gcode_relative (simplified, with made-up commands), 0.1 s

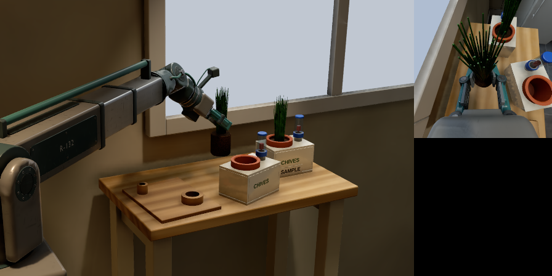R 777 500 157, 76 14 -64, 18 -98 0, 30. Camera -118 -1067 723, 45 83 -32, 88 -47 2

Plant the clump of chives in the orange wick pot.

G91 G1 X-1.0 Y-14.7 Z14.6 A-0.2 B0.0 C-0.8 S26.9
